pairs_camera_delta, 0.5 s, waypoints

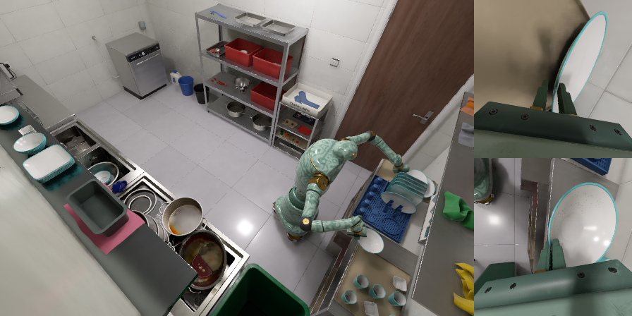R 804 532 1537, 39 65 66, 88 -4 -48, 2. L 1480 167 2025, 60 75 28, 59 -17 -79, 20. Base. Camera 2499, 1 -65 -76

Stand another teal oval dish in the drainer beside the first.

R: position x=+0 y=+0 z=+0 rotation rx=+0.0 ry=+0.2 rz=-0.1 grip=-2 | L: position x=-4 y=+14 z=-6 rotation rx=-0.2 ry=-2.4 rz=-3.4 | base forward=+0 left=+0 turn_left=+0.0
